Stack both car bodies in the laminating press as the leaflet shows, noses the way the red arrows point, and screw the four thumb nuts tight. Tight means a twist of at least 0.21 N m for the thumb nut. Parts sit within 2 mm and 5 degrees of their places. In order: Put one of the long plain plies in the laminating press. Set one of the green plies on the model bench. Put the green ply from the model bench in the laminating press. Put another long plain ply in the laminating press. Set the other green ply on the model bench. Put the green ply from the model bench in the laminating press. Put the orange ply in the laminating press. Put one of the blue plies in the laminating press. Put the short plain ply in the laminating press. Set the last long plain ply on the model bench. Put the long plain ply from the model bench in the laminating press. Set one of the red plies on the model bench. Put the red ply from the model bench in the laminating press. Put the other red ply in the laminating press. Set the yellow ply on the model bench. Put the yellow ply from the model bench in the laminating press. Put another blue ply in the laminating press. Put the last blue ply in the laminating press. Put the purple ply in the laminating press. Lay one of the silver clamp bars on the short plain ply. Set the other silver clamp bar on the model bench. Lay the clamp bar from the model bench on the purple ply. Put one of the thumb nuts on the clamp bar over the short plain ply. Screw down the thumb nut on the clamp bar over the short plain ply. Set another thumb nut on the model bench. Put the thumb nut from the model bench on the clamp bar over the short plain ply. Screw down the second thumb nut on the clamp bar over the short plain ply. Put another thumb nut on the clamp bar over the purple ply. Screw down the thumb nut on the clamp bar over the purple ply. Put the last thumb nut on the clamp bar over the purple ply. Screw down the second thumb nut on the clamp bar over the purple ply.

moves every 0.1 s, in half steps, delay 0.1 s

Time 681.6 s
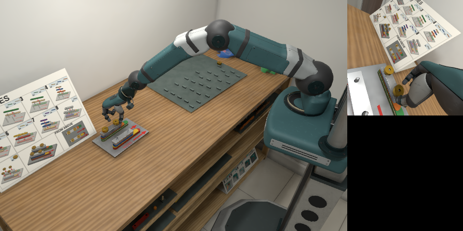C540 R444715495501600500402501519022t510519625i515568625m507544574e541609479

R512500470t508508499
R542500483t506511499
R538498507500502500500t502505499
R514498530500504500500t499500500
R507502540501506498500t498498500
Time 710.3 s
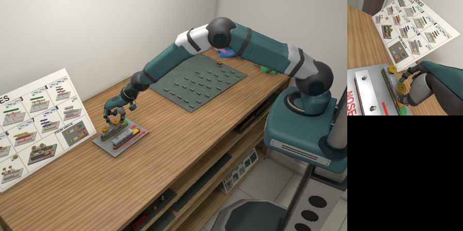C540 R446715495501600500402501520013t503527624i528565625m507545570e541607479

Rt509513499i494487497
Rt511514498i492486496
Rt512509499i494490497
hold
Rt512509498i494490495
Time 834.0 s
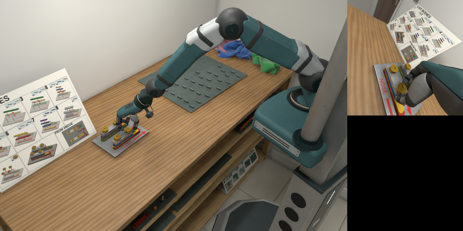C540 R460716483500600500401500511020t515523624i515571625m506545572e548598477

R500500498508488502500m500499501
R502500498508488502500
R502500498510488502500m500499501
R500500498510488502500m500499501
R500500498508488500500
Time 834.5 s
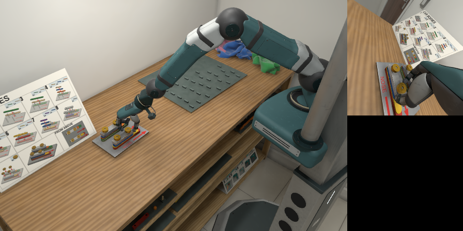C540 R460716483499600508400499501021t515522624i515572625m507544573e548598476

R500500498508488500500
R500500498510488502500
R502500498510488502500
R502500498508488502500
R502500498508488500500
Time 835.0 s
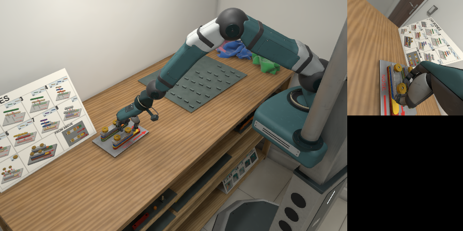C540 R460716483496599516401498489020t515522624i515572625m507543574e548598475

R500500498508488500500
R500500498508488502500
R502502500510488502500
R502500500510488502500
R500500498508488502500
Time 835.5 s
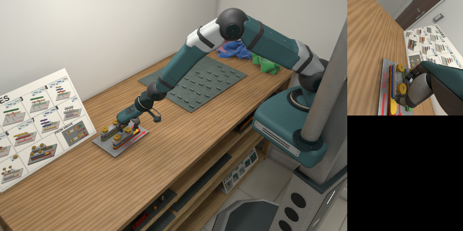C540 R460716483493597524402499478020t515522624i515572625m507543574e548597475

R500500498508490502500
R502500498510488500500
R502500500508490500500
R500500500504494502500
hold
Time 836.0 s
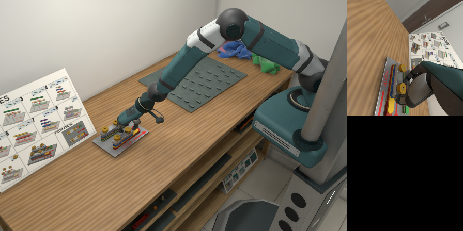C540 R460716483490595531405500469020t515522624i515572625m507543574e548597474

R500500500500500500500
hold
Rt500504501i500495500
hold
Rt500504500i500495500
Rt500506500i500495500
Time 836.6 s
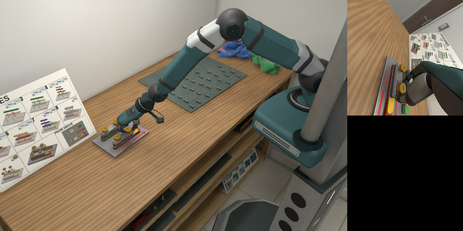C540 R460716483490595531405500469015t515525625i515567626m507543574e548597474

Rt500506500i500495500
Rt500501499i500498499
Rt500509497i501490497m500500499
Rt502518494i503482494m500500497
Rt502523492i503478492
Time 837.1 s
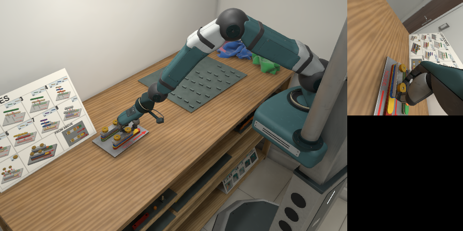C540 R460716483490595531405500469012t515527624i515565625m507543573e548597474

Rt502522493i503480493m500500497
Rt501515496i502486496m500500497
Rt501509498i502491498m500500497
R500498500498504500500m500500497
R500498500488514496500i502490497m500500497
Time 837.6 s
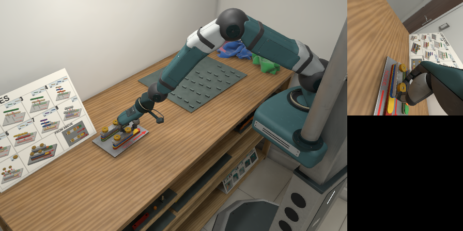C540 R460716483490595531405500469012t515527624i515565625m507544568e548597474

R498498502480524494500i501490497m500500497
R498498504478530494500t501511497m500500497
R500498504476530496500t501512497i501489497
R500498504476532496500t502512497m500501498
R500498506476532498500t503513497i502488497
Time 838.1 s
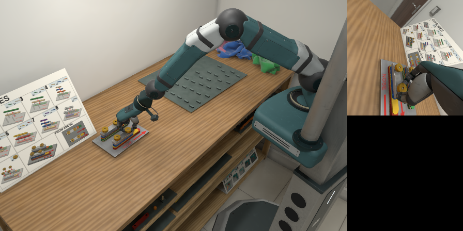C540 R460716483499599512400500494011t513528624i515564625m507544564e548598476

R500498506476534500500t504515496i502486495
R502498506476534500500t505518495i502483494
R502500506476534502500t507520494i502481493
R502500506476534504500t509522493i503480493
R502498506476534506500t510522493
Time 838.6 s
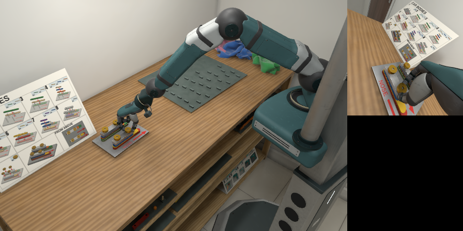C540 R460716484498600491403500525010t510529624i515563625m507545563e548598477

R502498504478532506500
R502500504478530508500
R504500502478530510500
R504500502478528510500t513521494
R502500502482524510500
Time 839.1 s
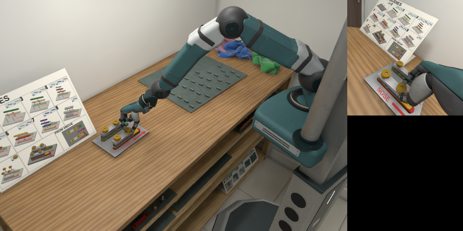C540 R460716484486596475412500548009t508530623i516564625m507545563e549598478

R502500502490514506500t515520494
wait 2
R500500500500500500500t505514496i501487496
Rt500503499i500497499
Rt499499500i500502500
Rt500496500i500503500
Rt501493500i500506500m500500501
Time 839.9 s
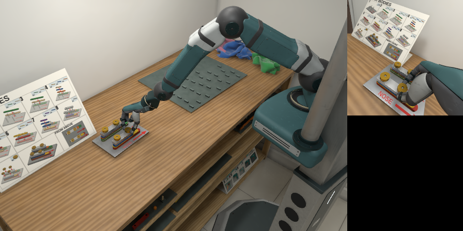C540 R460716483480593470417500555013t513527624i515566625m507545563e549597478

Rt502485500i501515500m500499505
Rt501489500i500512500m500498507
Rt501494500i500507500m500499507
Rm499500506
hold
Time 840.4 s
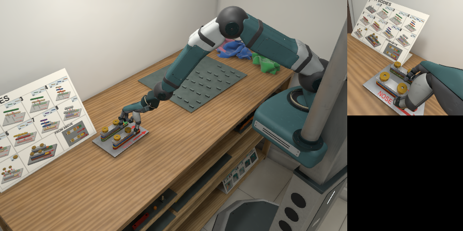C540 R460716484480593470417500555032t515514624i515579625m507543571e549597479

hold
Rm500500501
R500492500
R502474500
R508454500504494498500
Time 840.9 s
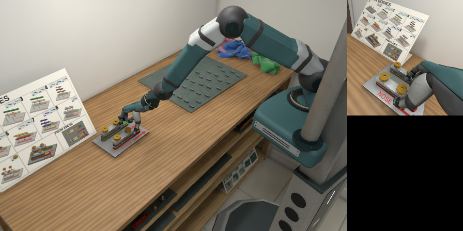C540 R460715484480593470417500555032t515514624i515580625m506543574e549597479

R522440498514484496500
R534436495522474494500
R542442491526466490500
R546448491528464489500
R546452491528464489500
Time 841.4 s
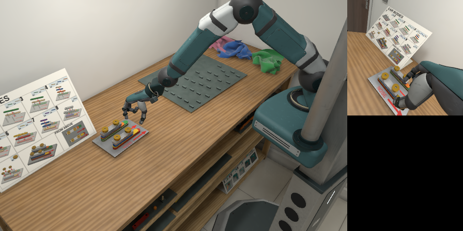C540 R469699483492599485406497534032t515514624i515580625m506543574e559582477

R542456491524466490500
R534464493520472492500
R524474496514478494500
R514486498508488496500
hold
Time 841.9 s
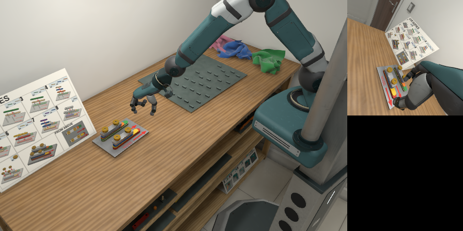C540 R477691482499600500401500513032t515514624i515580625m506543574e566574475

hold
hold
hold
hold
hold
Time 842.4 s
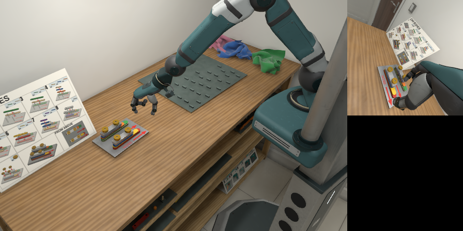C540 R478691482500600500401500512032t515514624i515580625m506543574e566574475

hold
hold
hold
hold
hold
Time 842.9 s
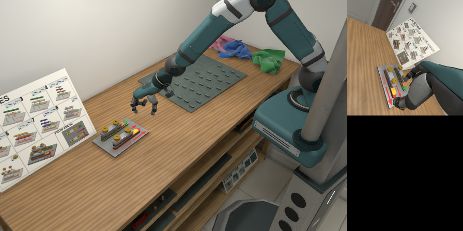C540 R478691482500600500401500512032t515514624i515580625m506543574e566574475

done
